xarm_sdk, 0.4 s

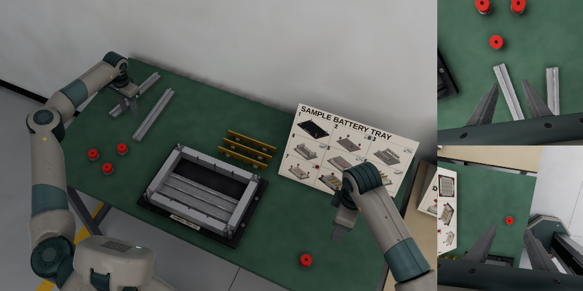R 500 -382 329, 0 1 -100, -100 0 0, 60. L 723 509 136, 1 1 -100, 17 99 1, 52. Base. Camera -95 -348 1455, 51 28 -81, 45 -89 -3
right.set_servo_cartesian([499.6, -382.3, 328.5, -179.7, 0.3, -90.0])
right.set_gripper_position(401)
left.set_servo_cartesian([723.4, 509.3, 135.6, 179.5, 0.2, 170.1])
left.set_gripper_position(342)
base.move(0.0, 0.0, 0.0)

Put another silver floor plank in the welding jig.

right.set_servo_cartesian([505.7, -378.7, 326.6, -180.0, 0.2, -90.0])
left.set_servo_cartesian([728.2, 511.4, 129.0, 179.8, -0.1, 170.2])
base.move(70.0, 47.6, 0.2)
